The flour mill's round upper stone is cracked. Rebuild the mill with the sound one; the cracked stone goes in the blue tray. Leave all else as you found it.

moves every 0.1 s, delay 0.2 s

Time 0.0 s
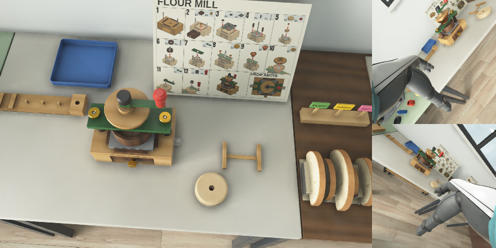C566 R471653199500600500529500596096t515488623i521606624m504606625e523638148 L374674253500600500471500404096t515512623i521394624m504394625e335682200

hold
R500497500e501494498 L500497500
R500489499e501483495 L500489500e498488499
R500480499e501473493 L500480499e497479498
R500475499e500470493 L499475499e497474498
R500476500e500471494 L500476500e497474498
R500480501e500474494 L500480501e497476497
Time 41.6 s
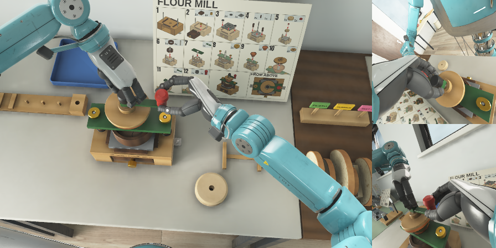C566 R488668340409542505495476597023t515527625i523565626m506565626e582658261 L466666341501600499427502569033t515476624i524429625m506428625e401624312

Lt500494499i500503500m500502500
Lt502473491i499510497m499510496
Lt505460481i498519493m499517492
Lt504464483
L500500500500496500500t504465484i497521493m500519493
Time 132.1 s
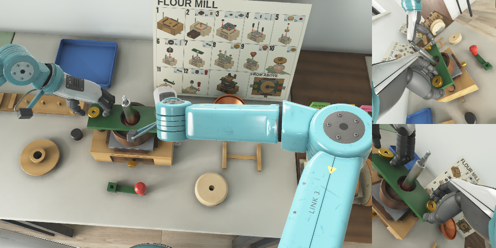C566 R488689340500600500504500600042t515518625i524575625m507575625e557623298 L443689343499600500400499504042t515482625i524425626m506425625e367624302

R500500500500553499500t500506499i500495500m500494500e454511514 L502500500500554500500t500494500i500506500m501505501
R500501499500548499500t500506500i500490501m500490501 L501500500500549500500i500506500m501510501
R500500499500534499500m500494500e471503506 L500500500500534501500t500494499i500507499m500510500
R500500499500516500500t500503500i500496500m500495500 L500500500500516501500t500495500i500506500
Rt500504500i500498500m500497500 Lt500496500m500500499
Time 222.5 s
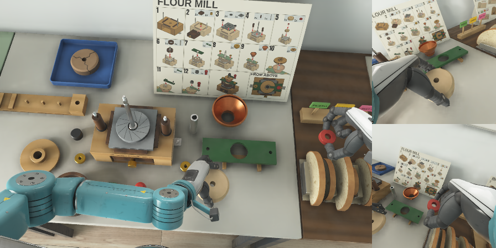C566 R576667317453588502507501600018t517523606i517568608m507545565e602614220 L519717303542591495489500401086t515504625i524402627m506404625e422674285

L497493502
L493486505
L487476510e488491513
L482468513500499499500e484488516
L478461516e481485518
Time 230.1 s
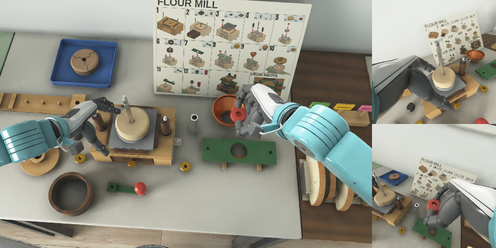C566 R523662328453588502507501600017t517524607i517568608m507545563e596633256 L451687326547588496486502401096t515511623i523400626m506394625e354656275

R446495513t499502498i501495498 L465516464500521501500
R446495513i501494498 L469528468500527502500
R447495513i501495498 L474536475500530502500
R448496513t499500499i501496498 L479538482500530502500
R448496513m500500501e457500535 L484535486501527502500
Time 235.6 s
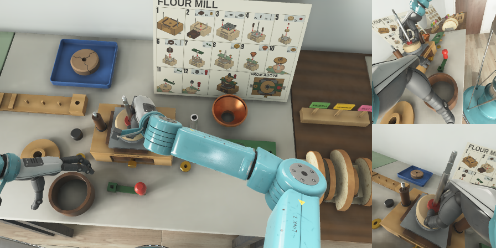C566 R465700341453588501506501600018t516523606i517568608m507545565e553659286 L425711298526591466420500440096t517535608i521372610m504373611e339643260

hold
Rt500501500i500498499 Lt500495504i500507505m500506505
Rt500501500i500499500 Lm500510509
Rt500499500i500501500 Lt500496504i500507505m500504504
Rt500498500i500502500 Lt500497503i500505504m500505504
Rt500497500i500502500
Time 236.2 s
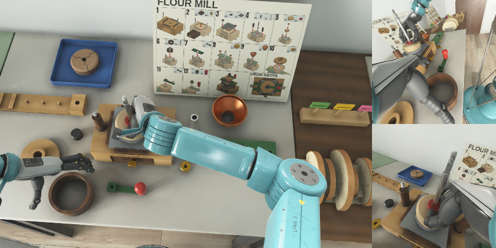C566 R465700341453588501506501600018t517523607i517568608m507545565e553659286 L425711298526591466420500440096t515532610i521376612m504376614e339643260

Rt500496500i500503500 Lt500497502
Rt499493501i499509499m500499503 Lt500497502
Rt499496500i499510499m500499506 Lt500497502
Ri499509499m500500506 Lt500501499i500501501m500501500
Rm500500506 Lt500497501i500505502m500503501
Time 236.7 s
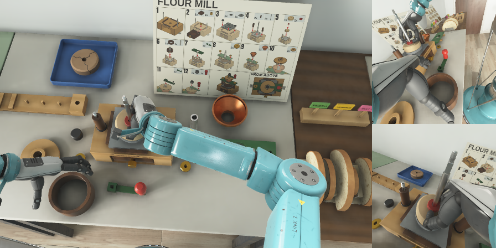C566 R465700341453588501506501600027t516517607i517575608m507544566e553659286 L425711298526591466420500440096t515528614i521380615m504380616e339643260

Ri499500500 L500503500t500500499i500501500m499500500
L499508500t500494503i500503501m500501501
Ri500497500 L499514500500501500500t500501500i500497499m500498500
Rm500500501 L499517500
R500496500i500498500 L499518500
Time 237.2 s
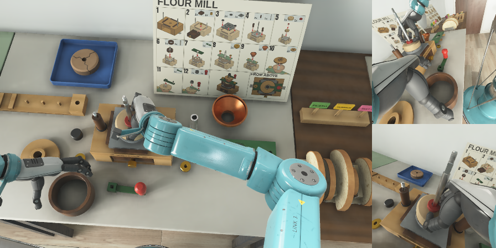C566 R465700341453588501506501600030t516516607i516580607m507544574e553659286 L425713298526591466420500440096t515524615i521383616m504381617e340644261

R500490500 L499517499
R505482501500500499500 L499515499500500501500t500496503i500505504m500506504
R512475501500500497500 L499512500t500495503
R524474504500500493500 L500508500i500506504m500506504
R537480506499500489500e520475503 L501504500t500497501i500508504m500506503
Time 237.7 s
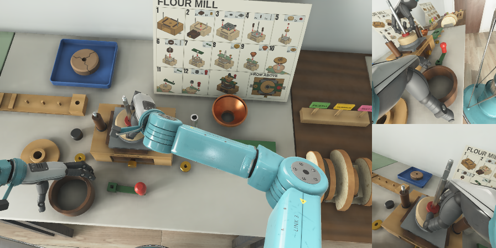C566 R466695341454589502506501600029t516516607i516578607m506544574e555656288 L424722298525591466419500441096t515525616i521382617m504382619e342648261

R546487507499500486500e523474500 Li500503501m500506503
R549492508499500485500e523477497 Lt500498501i500501500m500505503
R548500508499500484500 Lt500498502m500505503
R547510507499500484500 Lt500497502m500505502
R542518506499500485500 Lt500496502i500499500m500505501
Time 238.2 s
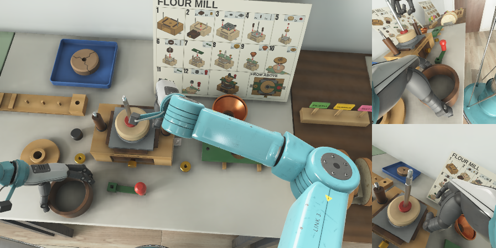C566 R488687345475597501506500600029t516516607i516578607m506544574e566645287 L425724298525591466419500441096t515520619i521388620m504391624e342649261

R534523506499500487500 Lt500497501m500501500
R524522504499500489500 Lt500493502i500503501m500502500
R515517503500500493500 Lt500487504i500508503m500505501
R508510501500500496500 Lt500483504i499511503m500508501
R504504500 Lm500509502
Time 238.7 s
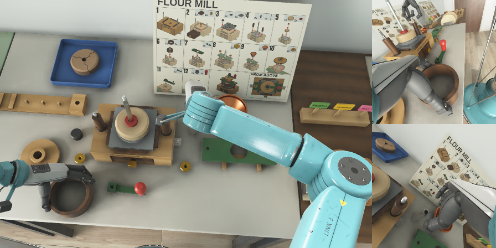C566 R507697348498600500506500600029t516516607i516578607m506544574e569645285 L425724298525591466419500441096t515516621i521388621m504393625e342649261

R501501500 Lm500510502
Li500508503m500510501
Lt499487503m500511501
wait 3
L499496500
L500491500
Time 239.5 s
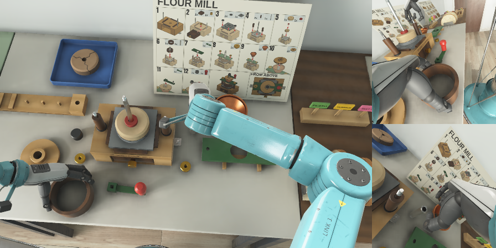C566 R508699348500600500506500600029t516516607i516578607m506544574e569645285 L425723298525591466419500441096t516514622i521390621m504393625e342649261

L500484500
L500480500
L500481500
L501484500t498487503m501511501
L500491500
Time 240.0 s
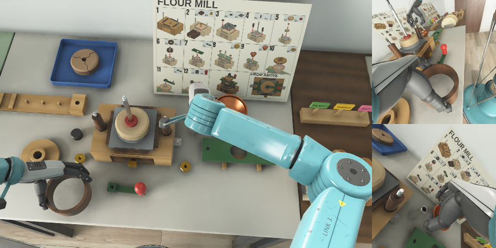C566 R508699348500600500506500600029t516516607i516578607m506544574e569645285 L424716298525591466420500441096t516514622i521390621m504393625e340645261

hold
L500500500
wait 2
L503494503500498500500
L506487506500496500500
L510478510500493500500
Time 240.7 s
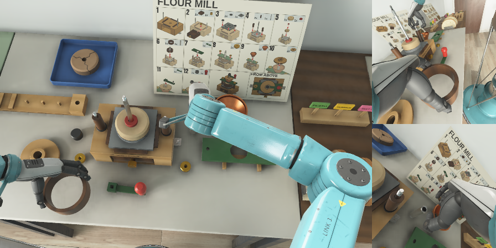C566 R508699348500600500506500600029t516516607i516578607m506544574e569645285 L424713298525591466420500440096t515514622i521390621m504393625e340644260

L514471514500490499500
L519463518500487499500
L521457521500486500500t499488502
L522455522500485500500
L523455522499484499500
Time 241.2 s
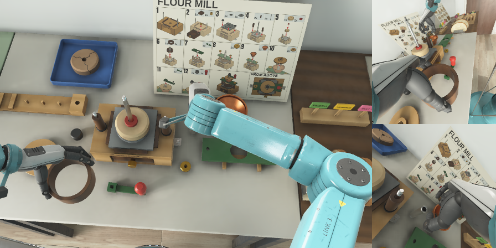C566 R508699348500600500506500600029t516516607i516578607m506544574e569645285 L432699305531591471431500428096t515514622i521389621m504392625e341642264

L522455521499484499500t499490502i499511504m501513502e513498524
L522454521500484500500e516496528
L522455522500484500500
L523455522500484499500
L524457523500484499500
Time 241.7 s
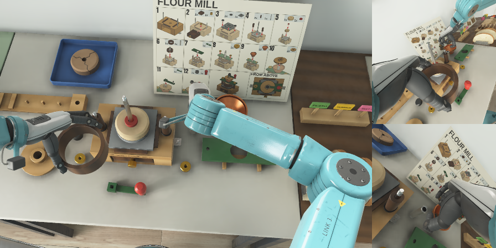C566 R508699348500600500506500600029t516516607i516578607m506544574e569645285 L443675317538590480454500411096t515513622i521388621m504391625e348641278

L526460524500484500500
L530471529500484500500
L534483532500484500500
L532501530500487500500
L525516524500490500500t499491502e529506514
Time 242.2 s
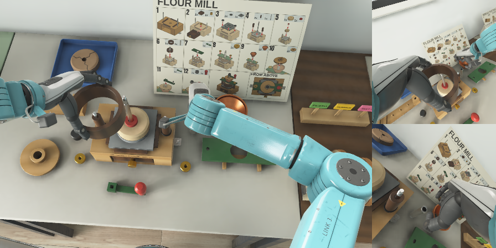C566 R508699348500600500506500600029t516516607i516578607m506544574e569645285 L457656332542590491481499402096t515513622i521388621m504392625e367638297

L514531514500494500500e513513503
L505538505
L500543500
L499542499
L499541499
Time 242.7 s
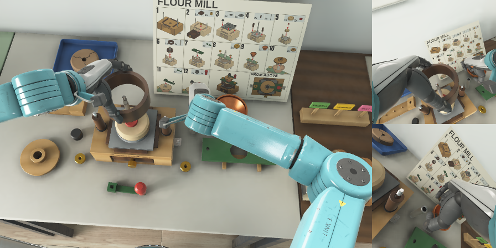C566 R508699348500600500506500600029t516516607i516578607m506544574e569645285 L466668341543590496494499400096t515514622i521389621m504393625e375645299

L500537500
L500530500
L500520500
L500511499e499502498
hold
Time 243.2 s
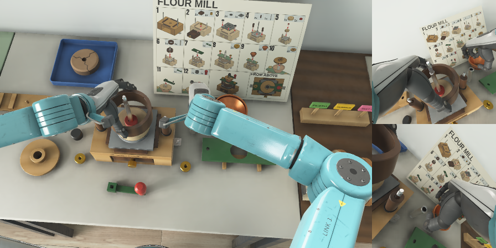C566 R508699348500600500506500600029t516516607i516578607m506544574e569645285 L466687341543590496494499400096t515514622i521389621m504393625e374654294

hold
hold
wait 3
L499504501
L498509501501500500500
L498517501
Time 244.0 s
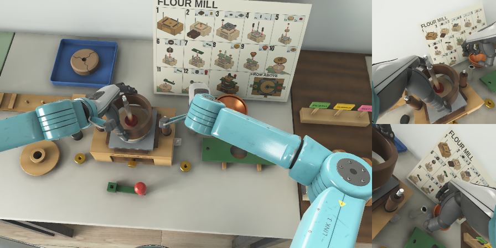C566 R508699348500600500506500600029t516516607i516578607m506544574e569645285 L466689340543590496494499400096t515514622i521389621m504393625e374654294

L499522500
L500521500
L500518500
L500513500
L500510499
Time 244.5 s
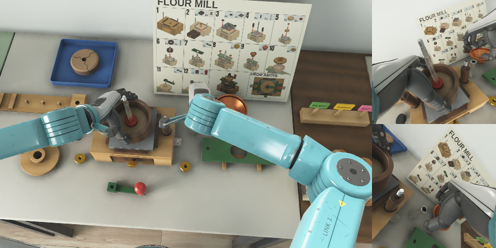C566 R508699348500600500506500600029t516516607i516578607m506544574e569645285 L465698341543590497494500400096t515514622i521389621m504393626e374659291

L500505500t500490502m500513501
hold
hold
hold
Rt501498504i500503506m499500504
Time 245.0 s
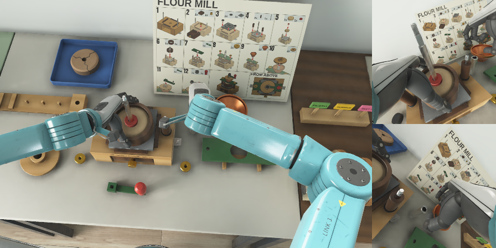C566 R508699348500600500506500600029t516516607i516578607m506544574e569645285 L465701341543590497494500400096t516514622i521389621m504393625e374660290

Rt503491512i501512514m499504521
Rt501482516i503521516m498525542
Rt498476512i505523510m500548544
Rt498480505i505512504m500557529
Rt500490500i505503501m502538509
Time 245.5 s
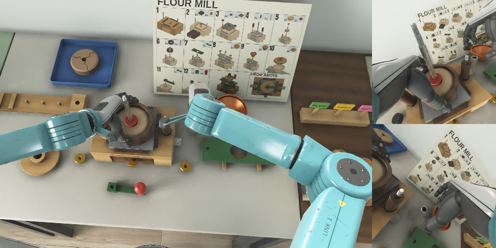C566 R508699348500600500506500600068t517499623i518600624m504564616e569645285 L465701341543590497494500400096t516514622i521389621m504393625e374660290

Rt500496499i504502500m501521501 Lt498490502i500512504
hold
hold
hold
hold
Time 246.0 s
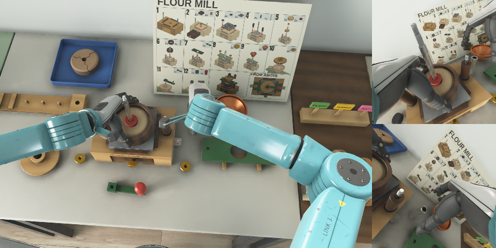C566 R508699348500600500506500600096t516488623i524604625m506606626e569645285 L465701341543590497494500400096t516514622i521389621m504393625e374660290

hold
hold
Lt497490502m501513502
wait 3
Rt499508502i500497501m501497500 Lt499493501i500508502m500509501
Rt499513502i500491501m501491500 Lt500498501i500502501m500503501
Rt500516501i500488501m500488500 Lt500501500i500499500m500499500
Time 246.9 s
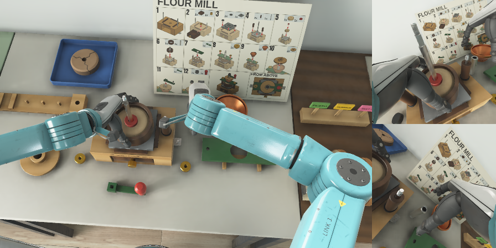C566 R508699348500600500506500600096t516489623i524604625m506606626e569645285 L465701341543590497494500400096t515514622i522389621m504392626e374660290

R500499500t500511500i500490500m500489500 Lt500501499i500498499m500498499
Rt500509499i500492499m500489500 Lt500500499i500498498m500498498
Rt500510500i500491500m500488500 Lt500501499i500498498m500497498
Rt500513500i500491500m500488500 Lt500506497i500494496m500492495
Rt500505500i500489500m500488500 Lt501510495i500492495m500489493
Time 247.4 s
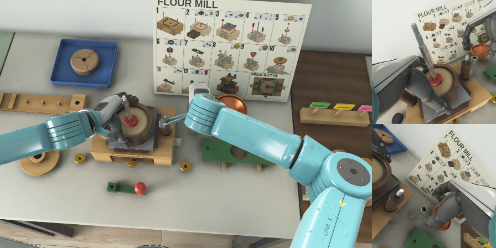C566 R508699348500600500506500600064t515508624i524587626m507588626e569645285 L465701341543590497494500400096t515516620i522386619m504390624e374660290

Rt500503500i500491500m500495500 Li499495496
Rt500502500i500495500m500495500 Lt499505497i499498499m500496496
Ri500498500
Rt500499500i500499500m500499500 Lt500501499
Rt500505499i500496499m500497499
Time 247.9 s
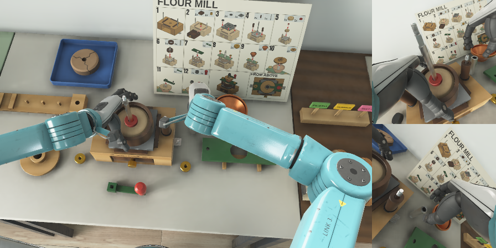C566 R508699348500600500506500600045t515516625i524576626m506577626e569645285 L465701341543590497494500400096t515526616i521380615m504380617e374660290

Rt500502500i500499500m500499500
Rm500499500
Ri500502500
R500502500
R499509500
R499517500e497505500
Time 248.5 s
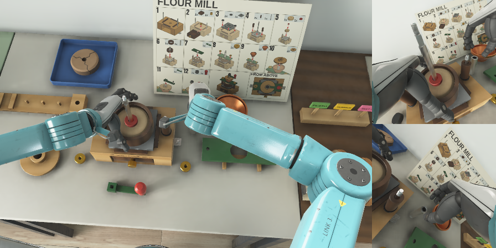C566 R508699348500600500506500600042t515518625i524575625m506575625e569645285 L465701341543590497494500400096t516526615i521380616m504380617e374660290

R499525499e496508500
R499528499t500504500i500497500m500496500
R499524499t500506500i500495500m500495500
R500516500500501500500i500495500m500495500
R500509500t500505500i500495500m500495500
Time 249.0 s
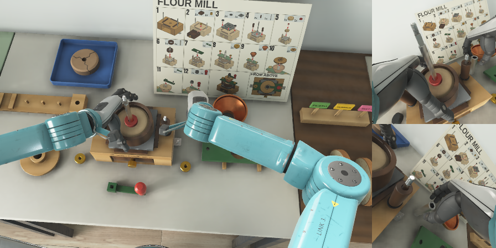C566 R508710348500600500506500600037t515521625i524573625m506572625e567650284 L465701341543590497494500400096t516526615i521380616m504380617e374660290

R500503500500500500500t500505500i500495500m500495500 L500498500
Rt500505500i500495500m500495500 L500493500
Rt500505500i500495500m500495500 L499485500500500501500e499490505
Rt500505500i500495500m500495500 L497476500e496485507
Rt500505500i500495500m500495500 L491470499500501502500
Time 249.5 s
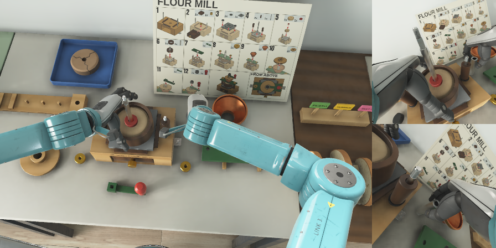C566 R508713348500600500506500600022t515528625i524566625m506565626e567651284 L465698341543590497494500400096t516526615i521380616m504380617e374658291

Rt500505500i500495500m500494500 L477473497501503505500
Rt500500499i500499500m500497500 L463479496502505507500
Rt500509497i499497499m500497498 L455484495502506509500
Rt501517494i499494497m500494496 L453486495502506510500
Rt502522493i498491497m499492496 L453486494502506510500
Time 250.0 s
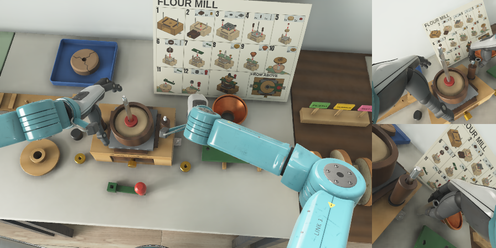C566 R508713348500600500506500600016t515530625i524562626m506560626e567651284 L451686339534594497488501401096t516526615i521380616m504380617e363648290

Rm499491496 L452486494502506510500
Rt502519494 L452487494501506510500e470474478
Ri499490497 L452487495501506510500
L452487495502506510500
L453487494502505510500
